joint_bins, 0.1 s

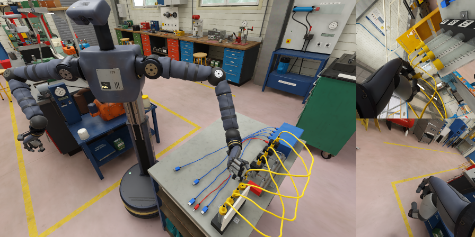R joints -13 87 -34 126 29 -81 152, 291 -481 121, 11 3 -99, -4 -100 -4, 17, tips 17 25 106, 17 69 108, 6 43 74, -10 40 66, -21 40 59. L joints 3 83 -51 74 -108 -46 110, 499 648 217, 82 56 -10, -56 83 0, 0, tips 17 -39 103, 19 -60 107, 6 -45 63, -10 -43 56, -22 -42 51. Torso joints 894. Base. Camera 901 412 807, -81 -7 -59, -6 100 -4

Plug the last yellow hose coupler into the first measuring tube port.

128 128 128 128 128 128 128 44 128 128 128 128 128 128 128 128 128 128 128 128 128 128 128 128 125 128 126 126 128 128 0 128 128 128 128 128 128 128 128 128 128 128 128 128 128 128 128 128 128 128
